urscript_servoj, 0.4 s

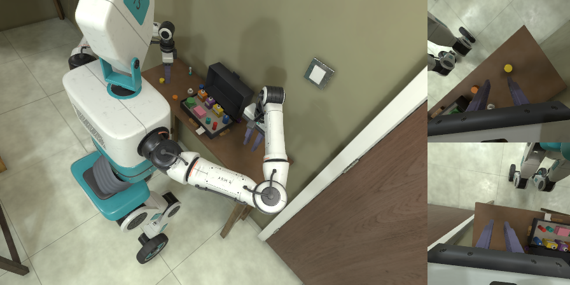R joints 111 71 -86 115 -73 108 -131, 368 -334 197, 0 0 -100, 4 100 0, 30. L joints 83 56 -80 107 88 -95 16, 442 264 64, 0 -1 -100, 57 82 -1, 50. Torso joints 289. Base. Camera -204 -559 980, 48 33 -81, 71 -69 14
servoj([1.9385, 1.2429, -1.5090, 2.0124, -1.2782, 1.8844, -2.2790]) # right
rq_move(196) # right
servoj([1.4560, 0.9714, -1.3968, 1.8731, 1.5385, -1.6631, 0.2830]) # left
rq_move(156) # left
set_torso([0.289])
set_base([0.000, 0.000, 0.0000])

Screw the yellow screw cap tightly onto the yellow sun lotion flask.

servoj([1.9378, 1.2428, -1.5095, 2.0119, -1.2793, 1.8840, -2.2797]) # right
servoj([1.4040, 1.0607, -1.3828, 1.8452, 1.5049, -1.6329, 0.6823]) # left
set_base([0.000, 0.000, -0.0001])
